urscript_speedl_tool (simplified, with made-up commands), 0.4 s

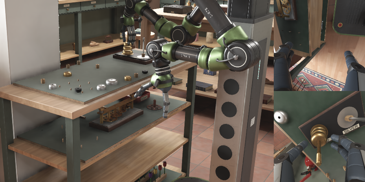R -41 452 2281, 0 100 0, 48 0 -88, 58, tips 0 -38 145, 12 37 146, -12 37 147. L 75 573 1581, -31 92 23, 74 39 -55, 126, tips 0 75 145, 12 -74 147, -12 -74 147. Base. Camera 565, 1 31 95, 100 -3 0

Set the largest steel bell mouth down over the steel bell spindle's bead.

right: speedl(in_tool([-0.127, 0.177, -0.054, -0.01, -0.01, 0.03]), a=5)
right: rq_move(134)
right: set_thumb([0.000, 0.000, 0.000])
right: set_index([0.000, 0.000, 0.000])
right: set_middle([0.000, 0.000, 0.000])
left: speedl(in_tool([0.000, 0.000, 0.000, 0.00, 0.00, 0.00]), a=5)
left: rq_move(0)
left: set_thumb([0.000, 0.000, 0.000])
left: set_index([0.000, 0.000, 0.000])
left: set_middle([0.000, 0.000, 0.000])
set_base([0.000, 0.000, 0.000])
